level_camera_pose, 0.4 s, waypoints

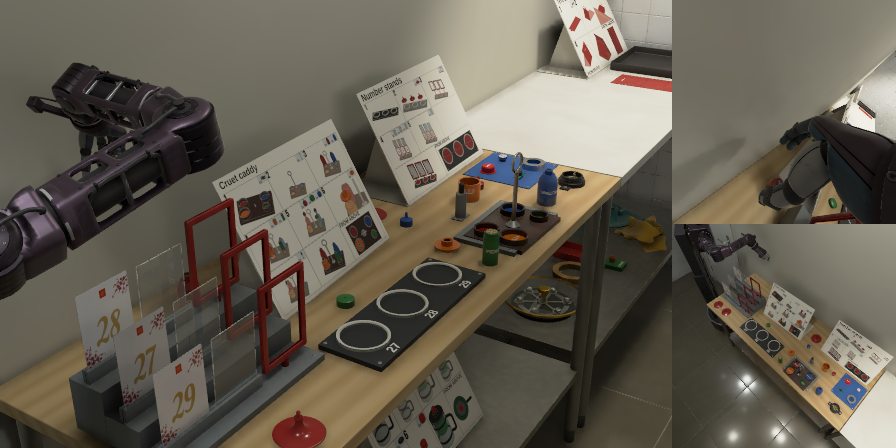R -429 579 1474, -17 99 4, 21 0 98, 60, tips 13 3 104, 20 75 105, 5 76 105, -8 34 56, -18 33 51. Base. Camera 926, -1 43 90, 100 2 0
R393645619483599504521500598060t500500500i500500500m500500500r500500500l500500500 B500500500

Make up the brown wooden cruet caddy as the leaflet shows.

R409668621487599511565500576059t500501500i500501500m500501500r500501499
